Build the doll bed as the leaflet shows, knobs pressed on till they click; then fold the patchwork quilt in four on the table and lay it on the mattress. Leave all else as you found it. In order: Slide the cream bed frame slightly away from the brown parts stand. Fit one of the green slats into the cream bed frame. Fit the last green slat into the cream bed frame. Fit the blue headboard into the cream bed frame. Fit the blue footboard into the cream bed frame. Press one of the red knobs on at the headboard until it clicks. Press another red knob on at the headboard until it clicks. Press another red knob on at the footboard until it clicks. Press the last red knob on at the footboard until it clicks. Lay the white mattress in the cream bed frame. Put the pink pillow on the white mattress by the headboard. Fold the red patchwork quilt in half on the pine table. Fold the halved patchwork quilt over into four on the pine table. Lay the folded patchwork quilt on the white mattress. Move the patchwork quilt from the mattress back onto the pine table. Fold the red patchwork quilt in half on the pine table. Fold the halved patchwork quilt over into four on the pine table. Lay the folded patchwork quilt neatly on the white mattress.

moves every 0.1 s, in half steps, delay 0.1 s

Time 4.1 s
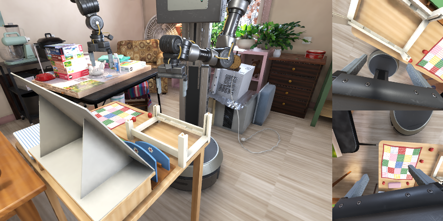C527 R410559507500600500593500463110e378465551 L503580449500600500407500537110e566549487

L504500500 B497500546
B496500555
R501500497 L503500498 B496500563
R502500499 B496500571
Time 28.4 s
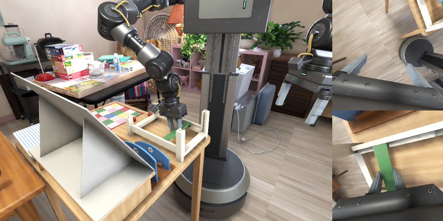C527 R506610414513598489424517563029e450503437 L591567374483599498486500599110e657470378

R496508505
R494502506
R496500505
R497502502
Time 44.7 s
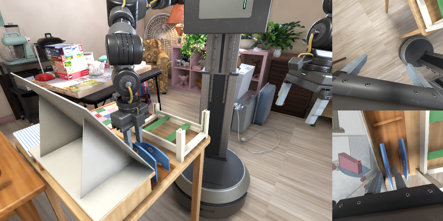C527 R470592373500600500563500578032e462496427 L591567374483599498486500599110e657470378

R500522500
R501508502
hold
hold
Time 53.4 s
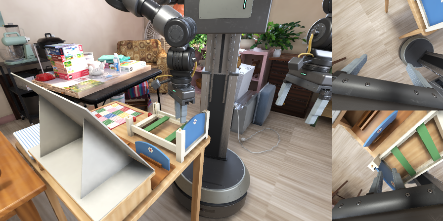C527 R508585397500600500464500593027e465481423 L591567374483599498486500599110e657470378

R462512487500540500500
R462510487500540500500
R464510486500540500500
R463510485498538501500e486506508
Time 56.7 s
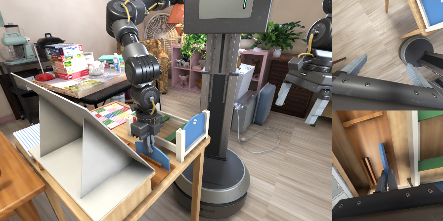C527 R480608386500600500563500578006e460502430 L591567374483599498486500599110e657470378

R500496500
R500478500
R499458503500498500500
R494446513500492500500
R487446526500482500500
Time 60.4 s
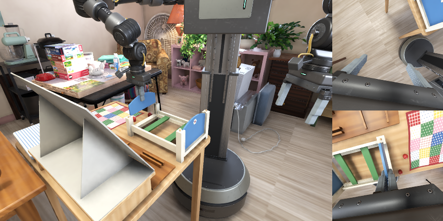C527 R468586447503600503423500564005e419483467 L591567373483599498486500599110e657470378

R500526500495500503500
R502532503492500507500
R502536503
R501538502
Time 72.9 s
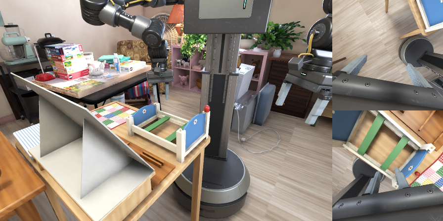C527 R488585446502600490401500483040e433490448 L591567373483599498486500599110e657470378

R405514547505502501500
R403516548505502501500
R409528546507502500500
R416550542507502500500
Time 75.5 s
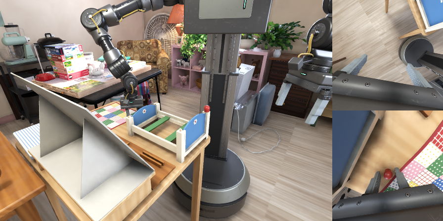C527 R453622463500600500401500486040e417505486 L591567373483599498486500599110e657470378

hold
hold
hold
R500498500
R500480500
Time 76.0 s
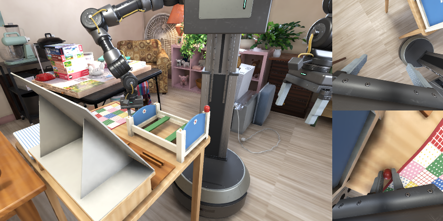C527 R453622463500600500401500486023e417505486 L591567374483599498486500599110e657470378

R501458497
R510430485
R521410472
R530398457
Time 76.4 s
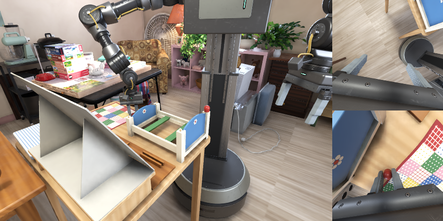C527 R453616463500600500401500486023e415500487 L591567373483599498486500599110e657470378

R535400449503498501500
R544414437503496501500
R552430426e526464406
R561454413500498500500e541476392
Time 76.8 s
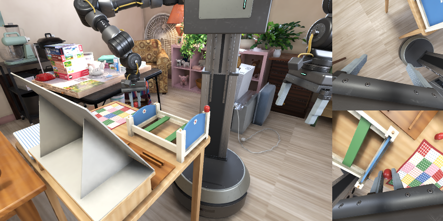C527 R461594452500600500401500485023e416491479 L591567374483599498486500599110e657470378

R565472406500498500500e554488390
R567484405e563496394
R569486404500498500500e565496402
R569490404500496500500e569496408
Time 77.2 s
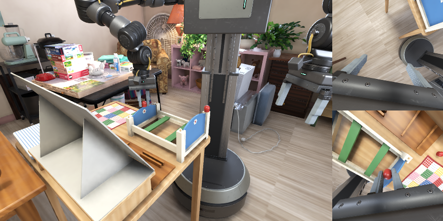C527 R472587436500600500401500484023e426488457 L591567373483599498486500599110e657470378

R568488402e572496416
R568488402e576492421
R569490404498498501500
R567490405
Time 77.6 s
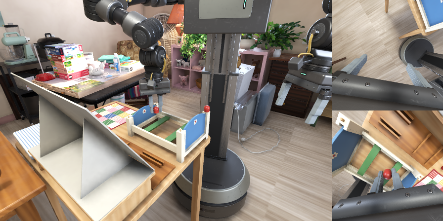C527 R488585414500600501402500482023e441487439 L591567374483599498486500599110e657470378

R566488403499498498500
R566488403499498498500
R565490406
R547502433498498501500
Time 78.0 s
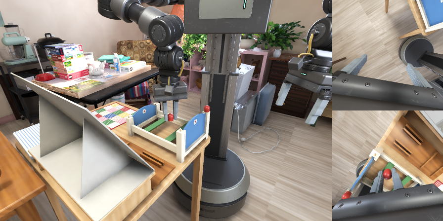C527 R502583395500600501402501481023e458486427 L591567373483599498486500599110e657470378

R524516465
R504516491
hold
hold
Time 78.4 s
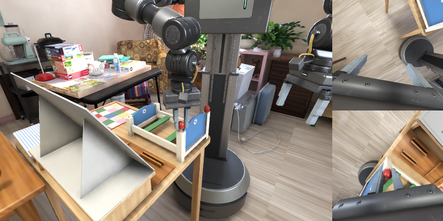C527 R509585385500600500402500480023e469488422 L591567373483599498486500599110e657470378

R501500502
hold
hold
R500506500
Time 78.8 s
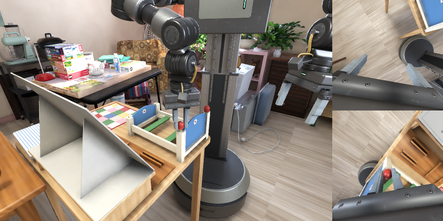C527 R508585385500600500402500480023e469488422 L591567373483599498486500599110e657470378

R500510500
R500512500
R500510500500502500500
R500510500
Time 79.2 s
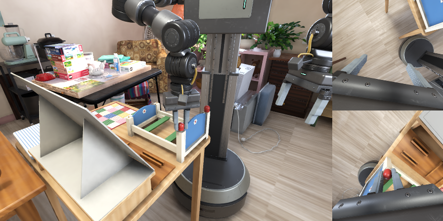C527 R508586385500600500402500480023e469489422 L591567374483599498486500599110e657470378

R500510500
R502512499
R500514500
R500518500
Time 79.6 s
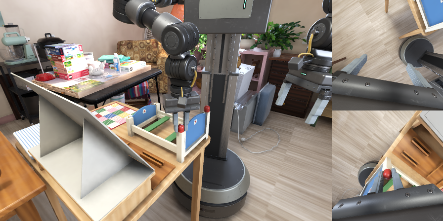C527 R508588385500600500402500481023e470490422 L591567374483599498486500599110e657470378

R500522500
hold
hold
R502510499
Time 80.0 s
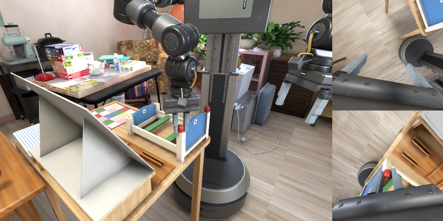C527 R508589385500600500402500481023e470490422 L591567374483599497486500599110e657470378

R502504499
R502496499
R502492499
R502490499
R501492502
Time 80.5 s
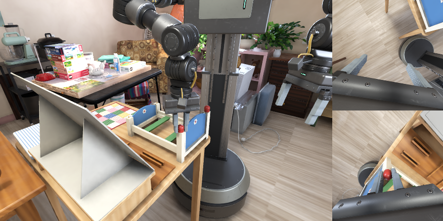C527 R508588385500600500402500481023e470490422 L591567373483599498486500599110e657470378

hold
hold
hold
R500498500502500499517
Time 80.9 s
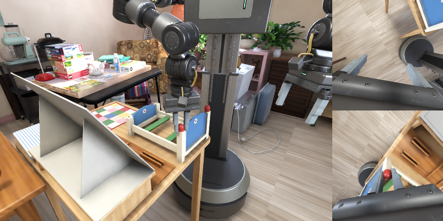C527 R509588385500600500402500481023e470490422 L591567373483599498486500599110e657470378

hold
hold
hold
hold
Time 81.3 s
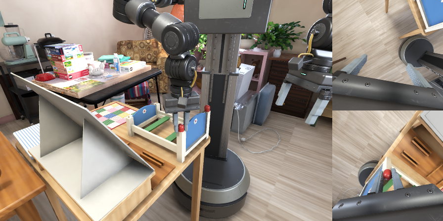C527 R508588385500600500402500480023e470490422 L591567373483599498486500599110e657470378

hold
hold
hold
R498484504
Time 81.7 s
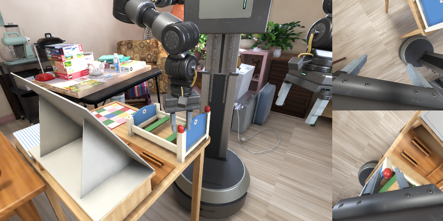C527 R509587385500600500402500481040e470490422 L591567374483599498486500599110e657470378

R492458507
R475448524500506500500
R447464552500516500500
R426484571500522500500
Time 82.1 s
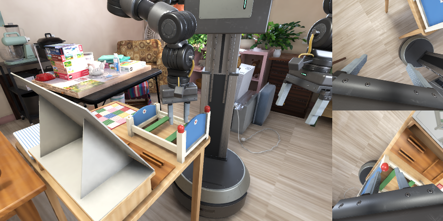C527 R507581387500600500402500482040e465485423 L591567373483599498486500599110e657470378

R416494577500524500500e406490557
R415500573500524500500
R414504567502524499500
R413512561502522499500
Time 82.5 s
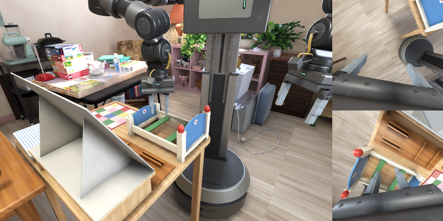C527 R490578402500600499400500498040e447483434 L591567374483599498486500599110e657470378

R409520554501522502500
R406530548501524502500
R403536541500524500500
R401538537500524500500
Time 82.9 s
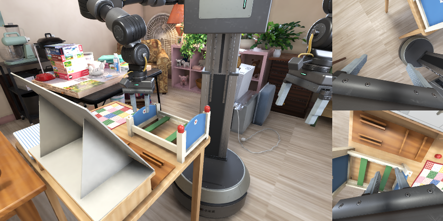C527 R472582413500600500401500515040e432485448 L591567374483599498486500599110e657470378

R403540536500522500500
R404540533500522500500e465510560
R402540534500522500500
R404538533500522500500
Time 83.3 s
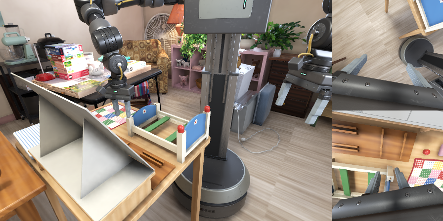C527 R449592420500600500405500533040e423489462 L591567374483599498486500599110e657470378

R405538535500524500500
R403540536498524501500
R404538533498522501500
R404538533500522500500
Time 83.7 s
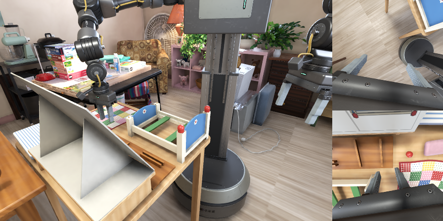C527 R429600427500600500412500548040e418492473 L591567373483599498486500599110e657470378

R402540534500524500500
R419540529499520503500
R455536517499510503500
R482526506500504500500
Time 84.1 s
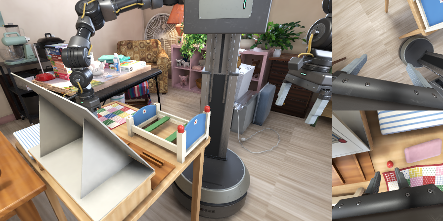C527 R411608433500600500420500560040e417496478 L591567374483599498486500599110e657470378

hold
hold
hold
hold
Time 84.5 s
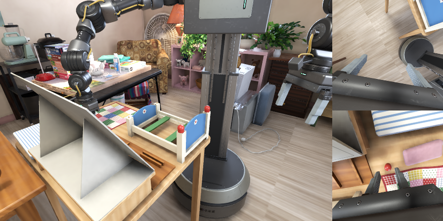C527 R410610434501600500421500561040e418498478 L591567373483599498486500599110e657470378

R501530502
R500558500
R503560501
R502542499
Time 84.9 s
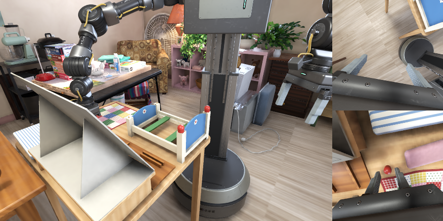C527 R410618434501600500420500561040e420502476 L591567374483599498486500599110e657470378

R500520500
hold
hold
hold
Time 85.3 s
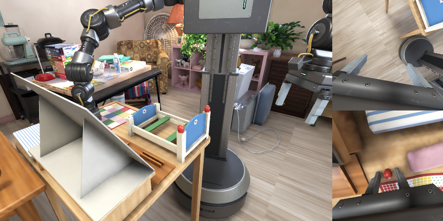C527 R410621434500600500420500561040e422506474 L591567374483599498486500599110e657470378

R500500500500500500460
hold
R500500500
hold
hold
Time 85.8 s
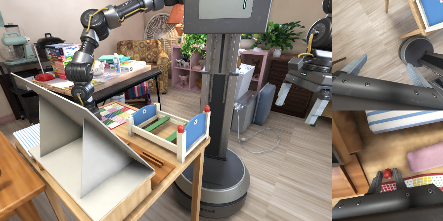C527 R410621434500600500421500561024e422506474 L591567373483599498486500599110e657470378

hold
R502496499e498492497
R503480501e491478505
R507460505
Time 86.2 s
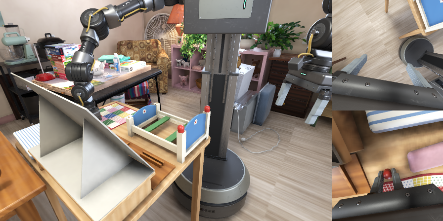C527 R410621434500600500420500561023e422506474 L591567373483599498486500599110e657470378

R536452525
R570456545500498500500
R588460560500496500500
R594462561
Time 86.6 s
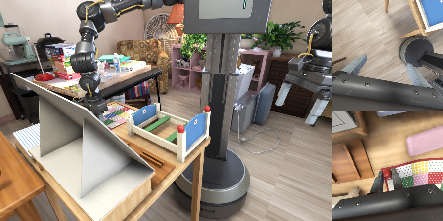C527 R420612440500600500420500560023e417499481 L591567373483599498486500599110e657470378

R596466562502498499500
R595468560502498499500
R595468563502496499500e493488523
R596466562e495492515
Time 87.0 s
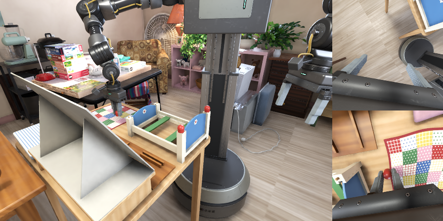C527 R439605453500600500419500559023e413495491 L591567373483599498486500599110e657470378

R600466555e500498496
R604468548500498500500
R607470532500496500500
R610472521502496499500
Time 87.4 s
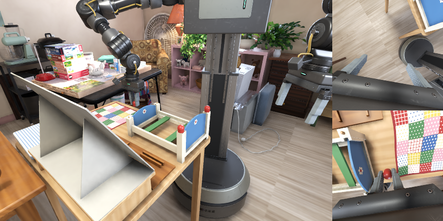C527 R460598464499600499418500557023e413495490 L591567374483599498486500599110e657470378

R613474510
R609478504502498499500
R576494499
R539512500
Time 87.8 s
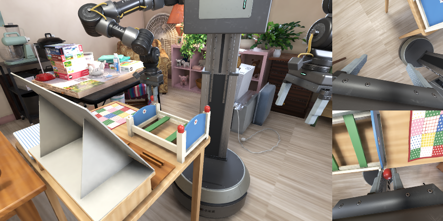C527 R482593466500600500417500555023e422501470 L591567373483599498486500599110e657470378

R513514502
hold
R498502501
hold
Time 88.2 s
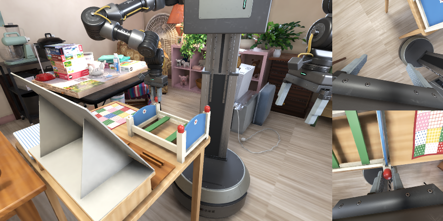C527 R484595466500600500417500555023e426505464 L591567374483599498486500599110e657470378

hold
R501502497
R498504497
R498508497
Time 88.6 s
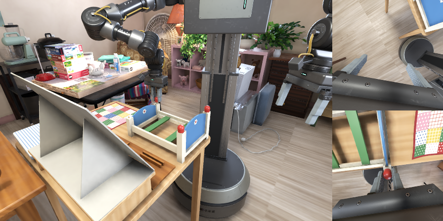C527 R484595466500600500417500555023e426505465 L591567373483599498486500599110e657470378

R499508498
R500510500
R500510500498500501500
R500512500e503504498
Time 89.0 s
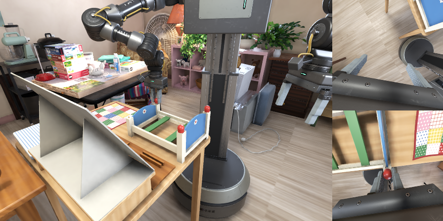C527 R484597465500600500417500555023e426506465 L591567374483599498486500599110e657470378

R500512500
R500516500
R500520500
hold
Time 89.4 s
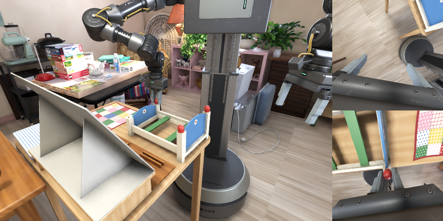C527 R484598466500600500417500555023e426506465 L591567374483598498486500599110e657470378

hold
R499506498
R499500498
R499494498
R500488500
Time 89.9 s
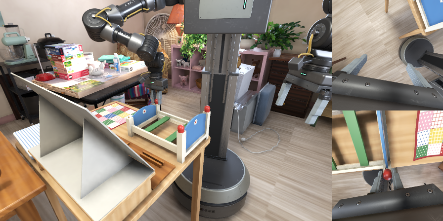C527 R484598466500600500417500555023e426507466 L591567374483599498486500599110e657470378

R502488499
R503492501
hold
hold
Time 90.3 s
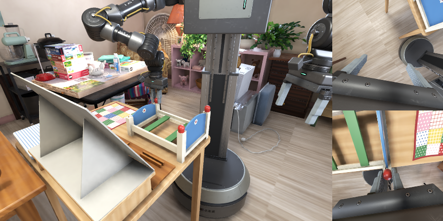C527 R484597465499600500417499555023e427506464 L591567373483599498486500599110e657470378

R500498500500500500517
hold
hold
hold
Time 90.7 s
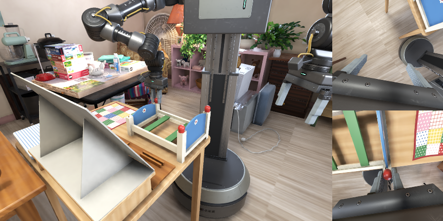C527 R484597465499600500417499555024e427506464 L591567373483599498486500599110e657470378

hold
hold
R497496499
R494472497500498500500
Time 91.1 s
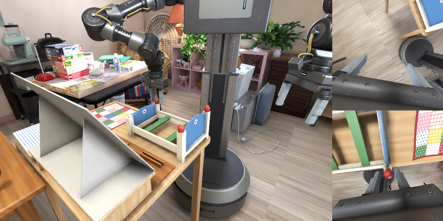C527 R484597465499600500417500555040e427505464 L591567373483599498486500599110e657470378

R484450489
R457460467497494499500
R428488452496490500500
R401508461494488501500
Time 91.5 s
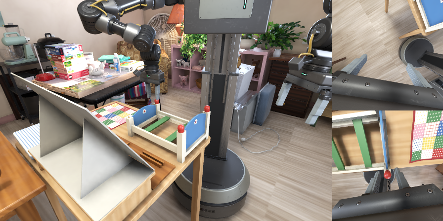C527 R478589461500600499415500553040e423499466 L591567373483598498486500599110e657470378

R392514482494486501500
R389516500495486503500e461472611
R390516511495488503500e471472605
R390518514492488502500e480476604
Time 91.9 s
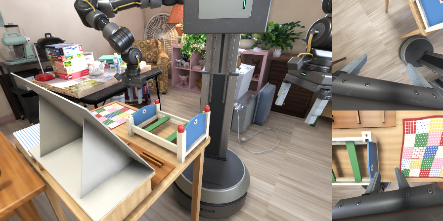C527 R456592457498600495410501545040e414493487 L591567374483599498486500599110e657470378

R391518515492488502500
R390518514495488503500
R390518514495488503500
R389518512494486501500
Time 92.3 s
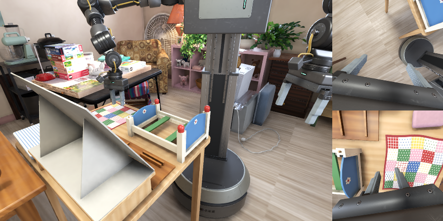C527 R434596460498600491407501537040e410488505 L591567374483599498486500599110e657470378

R391518513494486501500
R391516513493488504500
R390518514493488504500
R391518515495488503500
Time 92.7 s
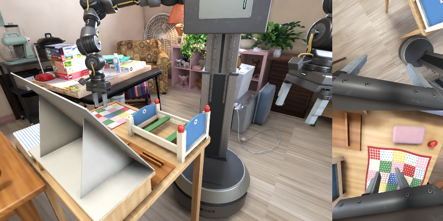C527 R411600462497599487404501528040e410487514 L591567374483599498486500599110e657470378

R391518513495488503500e500502493
R391518513495488503500
R390516511495488503500
R390518514495488503500
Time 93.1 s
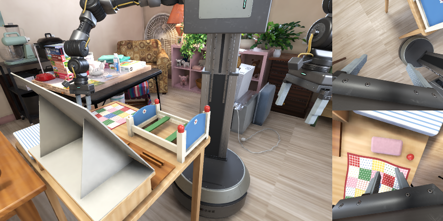C527 R389604464498599483402501520040e410488513 L591567374483599498486500599110e657470378

R396520512495488503500
R428524508495492503500
R463524501
R489516497
